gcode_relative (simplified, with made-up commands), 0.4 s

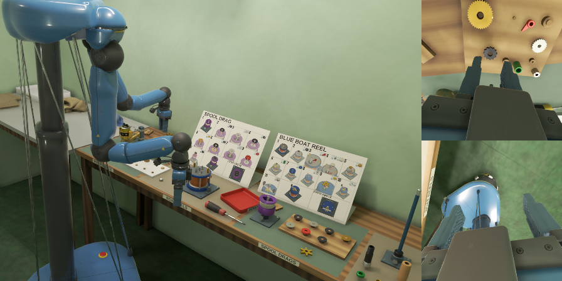R 316 -383 130, 0 0 -100, -36 -93 0, 94. L 489 480 81, 0 0 -100, 23 -97 0, 33. Base. Camera -90 -1574 862, 37 85 -36, 93 -37 8

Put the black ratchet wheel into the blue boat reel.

T2 G91 G1 X-1.0 Y0.5 Z-33.9 A-0.1 B0.0 C-12.2 S32.9
